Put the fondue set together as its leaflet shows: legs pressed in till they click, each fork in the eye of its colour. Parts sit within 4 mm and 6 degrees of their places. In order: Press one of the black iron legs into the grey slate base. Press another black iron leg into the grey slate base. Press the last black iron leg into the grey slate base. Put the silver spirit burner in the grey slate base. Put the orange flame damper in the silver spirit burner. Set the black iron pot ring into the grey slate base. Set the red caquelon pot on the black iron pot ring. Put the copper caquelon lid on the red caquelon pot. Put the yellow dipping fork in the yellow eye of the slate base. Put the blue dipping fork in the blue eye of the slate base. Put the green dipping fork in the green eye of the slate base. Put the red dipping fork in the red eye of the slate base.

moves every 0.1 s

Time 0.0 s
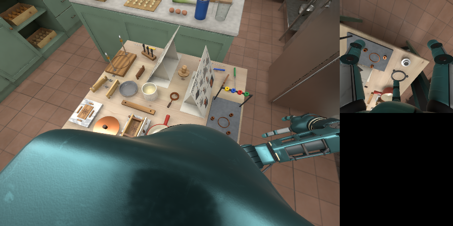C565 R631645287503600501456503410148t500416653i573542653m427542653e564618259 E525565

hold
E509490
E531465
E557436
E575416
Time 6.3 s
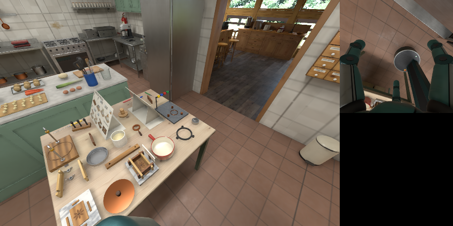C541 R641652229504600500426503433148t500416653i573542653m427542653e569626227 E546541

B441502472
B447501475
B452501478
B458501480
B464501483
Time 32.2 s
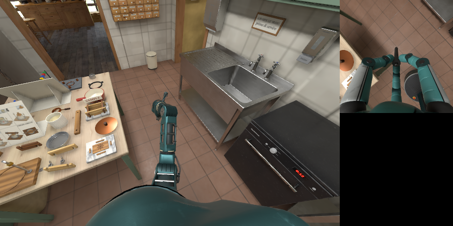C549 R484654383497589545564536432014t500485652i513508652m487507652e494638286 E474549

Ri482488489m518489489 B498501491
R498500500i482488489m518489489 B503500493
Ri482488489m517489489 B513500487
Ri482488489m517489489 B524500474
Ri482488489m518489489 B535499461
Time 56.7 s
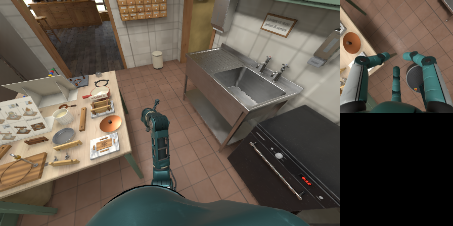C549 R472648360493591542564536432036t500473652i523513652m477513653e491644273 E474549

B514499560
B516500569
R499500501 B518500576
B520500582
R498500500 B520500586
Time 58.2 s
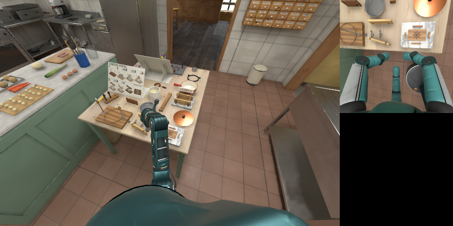C549 R472648360494591542564536432036t500473652i523513652m477513653e491644273 E474549

R502499500 B503500512
R503499500 B504500504
B510500501
R500500500 B518500504
B526500510
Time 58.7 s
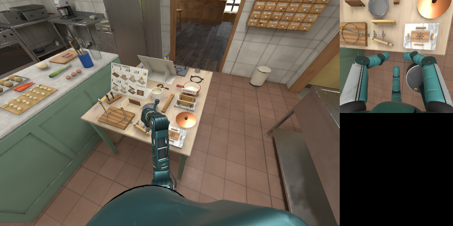C549 R472648361493590542564536432036t500473652i523513652m477513653e490645274 E474549

B534500515
B541501519
B547501522
B552502523
R499500500 B558502523
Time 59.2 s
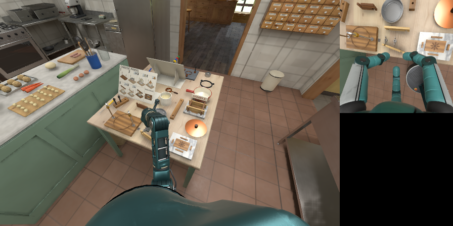C549 R472648361493590542564536432036t500473652i523513652m477513653e492645272 E474549

B563502523
B568503523
B570503525
B572503524
B574503522
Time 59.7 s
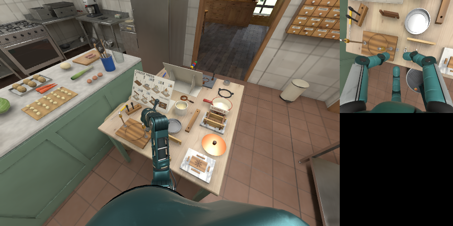C549 R472648360493591542564536432036t500473652i523513652m477513653e492644270 E474549

B574503522
B573503520
B572502520
B571502519
B568502519
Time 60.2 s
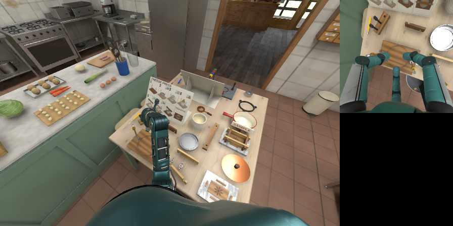C549 R472648360493591542564536432036t500473652i523513652m477513653e492644270 E474549

R500500500 B563502518
B559502516
B554502514
B548501512
B542501510
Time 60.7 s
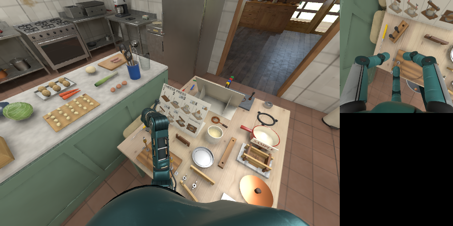C549 R473648360494591542564536432036t500473652i523513652m477513653e492644271 E474549

B535501509
B527501508
R501499498 B519501504
B511501502
hold
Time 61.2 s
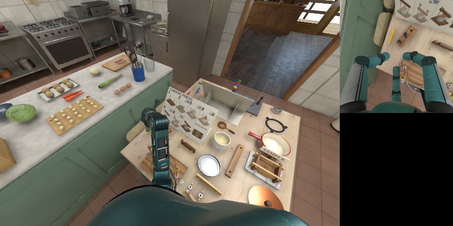C549 R473648360494591542564536432036t500473652i523513652m477513653e491644273 E474549

hold
hold
hold
hold
hold
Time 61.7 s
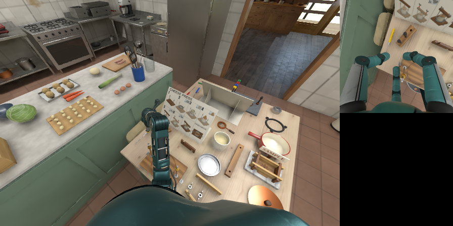C549 R473648360493591542564536432036t500473652i523513652m477513653e491644274 E474549

hold
hold
B500500500
R500503500e500503500
R500511500e500511500
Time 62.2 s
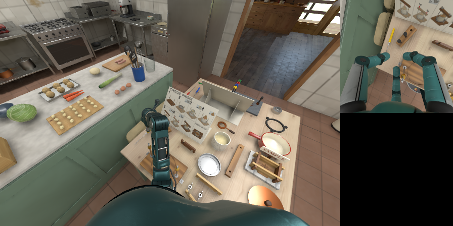C549 R472648361493591542564536432036t500473652i523513652m477513653e490644274 E474549

R500518500e500518500
R500520500e500521501
R500516500e500517501
R500509500e500510501
hold
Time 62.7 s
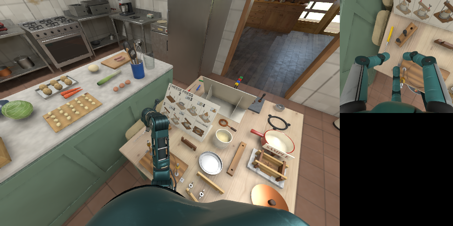C549 R473648360493591542564536432036t500473652i523513652m477513653e490644274 E474549

hold
hold
hold
R505506513497501500500
R509512526494502499500
R512515534490504498500
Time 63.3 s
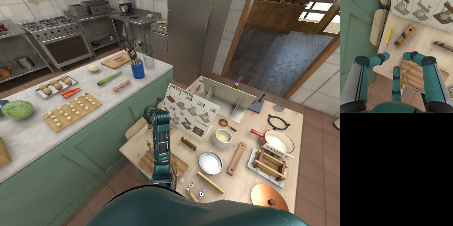C549 R475651367495593536563531429036t500473652i523513652m477513653e491642279 E474549

R512516534486506498500
R512515534484507499500
R512515532484506499500
R511520529484506499500
R510526526485506499500
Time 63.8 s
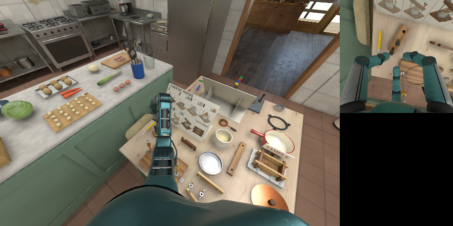C549 R481661383499600507554507416036t500473652i523513652m477513653e492628300 E474549

R507531517490505499500
R504532509495503500500
R501527503
R500519500500500500500
R500512499
